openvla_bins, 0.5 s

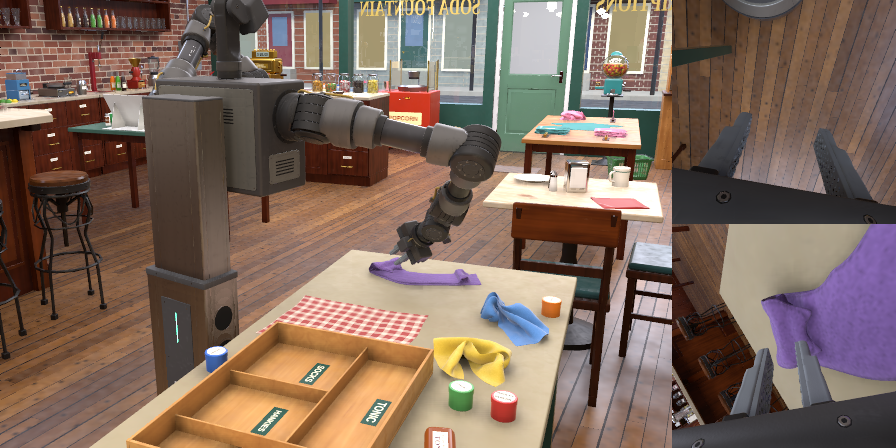R 174 94 1913, -44 45 77, 37 88 -30, 22. L -254 -175 2188, 0 96 26, -86 -14 50, 59. Base. Camera 657, 0 -96 -26

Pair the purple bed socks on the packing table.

126 121 131 98 134 109 139 128 128 128 128 128 128 136 128 128 128
